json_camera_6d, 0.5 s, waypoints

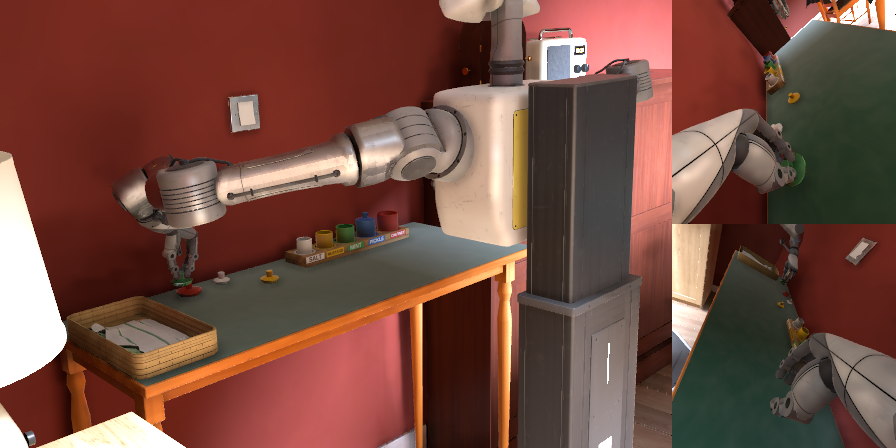R 312 -77 2101, 5 97 24, -98 9 -19, 28, tips 15 28 134, 25 73 135, 7 73 135, -11 43 71. L -346 107 1788, -3 96 29, -59 22 -78, 7, tips 16 -37 134, 25 -59 135, 6 -61 136, -11 -46 60. Base. Camera 596, -4 -97 -24
{"right": {"position": [0.312, -0.077, 2.101], "rotation": [0.208, 0.228, -0.951, -0.977, 0.095, -0.191], "gripper": 0.028, "thumb": [0.015, 0.028, 0.134], "index": [0.025, 0.073, 0.135], "middle": [0.007, 0.073, 0.135], "ring": [-0.011, 0.043, 0.071]}, "left": {"position": [-0.346, 0.107, 1.788], "rotation": [0.808, 0.193, -0.556, -0.588, 0.219, -0.779], "gripper": 0.007, "thumb": [0.016, -0.037, 0.134], "index": [0.025, -0.059, 0.135], "middle": [0.006, -0.061, 0.136], "ring": [-0.011, -0.046, 0.060]}, "base": [0.000, 0.000, 0.000]}

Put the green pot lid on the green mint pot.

{"right": {"position": [0.312, -0.077, 2.101], "rotation": [0.208, 0.228, -0.951, -0.977, 0.094, -0.191], "gripper": 0.028, "thumb": [0.015, 0.029, 0.134], "index": [0.026, 0.074, 0.135], "middle": [0.007, 0.073, 0.135], "ring": [-0.011, 0.043, 0.071]}, "left": {"position": [-0.263, 0.061, 1.858], "rotation": [0.809, 0.192, -0.556, -0.588, 0.221, -0.778], "gripper": 0.000, "thumb": [0.016, -0.051, 0.130], "index": [0.024, -0.053, 0.133], "middle": [0.007, -0.053, 0.132], "ring": [-0.012, -0.047, 0.060]}, "base": [0.000, 0.000, 0.001]}
